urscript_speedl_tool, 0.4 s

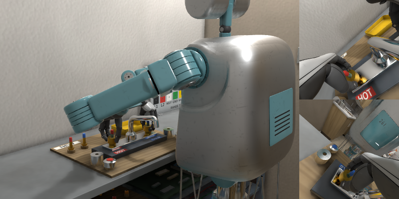R -6 472 1488, 0 100 -1, 69 -1 -72, 30, tips 15 24 124, 24 69 126, 6 69 125. L -146 472 1337, 1 100 0, 78 -1 -62, 30, tips 15 -24 124, 23 -70 125, 6 -68 125. Base. Camera 546, 0 23 97, 100 0 0

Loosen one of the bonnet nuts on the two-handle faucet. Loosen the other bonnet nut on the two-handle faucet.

speedl(in_tool([0.001, -0.001, 0.002, 0.00, 0.00, -0.15]), a=5) # right
rq_move(163) # right
set_thumb([0.001, -0.036, 0.008]) # right
set_index([0.003, 0.022, 0.004]) # right
set_middle([0.000, 0.020, 0.005]) # right
speedl(in_tool([-0.001, -0.001, 0.000, 0.02, -0.01, -0.15]), a=5) # left
rq_move(162) # left
set_thumb([-0.007, 0.035, 0.005]) # left
set_index([0.003, -0.027, 0.002]) # left
set_middle([0.000, -0.022, 0.003]) # left
set_base([0.000, 0.000, 0.000])
